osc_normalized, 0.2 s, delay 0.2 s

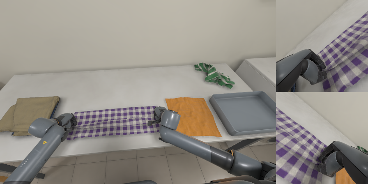R 471 -169 824, -1 0 -100, 100 -5 -1, 13, tips 17 32 124, 25 61 124, 6 61 125, -14 60 121. L 486 333 825, -2 1 -100, -100 5 2, 9, tips 17 -34 123, 25 -60 124, 6 -60 124, -14 -60 121. Base. Head -7 49. Camera 128 -9 1487, 66 -8 -75, -12 -99 0

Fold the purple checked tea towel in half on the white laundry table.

[-0.008, -0.002, 0.003, 0.009, 0.060, -0.003, 0.52, 0.000, -0.012, 0.001, 0.002, 0.014, 0.001, 0.000, 0.012, 0.001, -0.002, 0.013, 0.000, -0.008, -0.002, 0.003, -0.001, 0.057, 0.001, 0.51, 0.000, 0.018, -0.001, 0.003, -0.021, -0.001, 0.000, -0.018, 0.000, -0.002, -0.016, 0.000, 0.000, 0.000, 0.000, 0.000, 0.000]
